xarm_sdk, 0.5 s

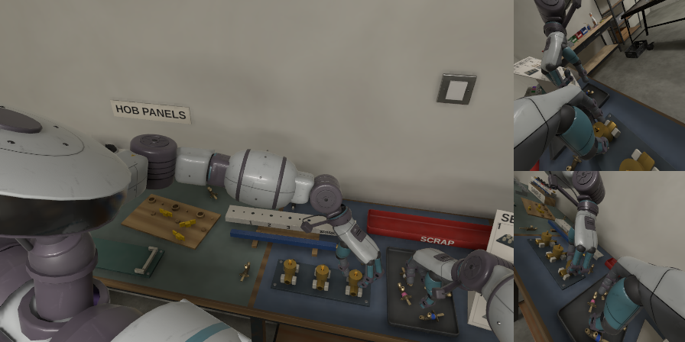R 689 -323 98, 3 12 -99, 70 70 11, 28, tips 21 24 153, 22 91 155, 9 54 93. L 681 -166 59, 2 1 -100, 0 100 1, 27, tips 22 -35 153, 34 -81 155, 9 -82 154. Base. Camera -62 -386 954, 66 47 -59, 56 -82 -3
right.set_servo_cartesian([689.0, -323.1, 98.0, 173.9, -3.7, 135.5])
right.set_gripper_position(200)
right.move_thumb(21.1, 24.5, 153.4)
right.move_index(21.7, 91.5, 154.6)
right.move_middle(8.8, 54.4, 92.7)
left.set_servo_cartesian([680.6, -166.2, 58.8, 179.5, 1.0, 180.0])
left.set_gripper_position(192)
left.move_thumb(21.7, -34.6, 152.8)
left.move_index(33.8, -81.5, 154.5)
left.move_middle(9.1, -82.2, 154.0)
base.move(0.0, 0.0, 0.0)

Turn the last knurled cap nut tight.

right.set_servo_cartesian([688.8, -323.2, 97.9, 173.9, -3.7, 135.5])
right.set_gripper_position(196)
right.move_thumb(21.2, 25.3, 153.0)
right.move_index(21.6, 90.8, 154.6)
right.move_middle(8.8, 54.6, 92.8)
left.set_servo_cartesian([682.2, -165.6, 57.3, 179.2, 0.2, 131.9])
left.set_gripper_position(84)
left.move_thumb(22.3, -48.3, 149.1)
left.move_index(32.9, -72.3, 151.9)
left.move_middle(8.9, -74.3, 151.3)
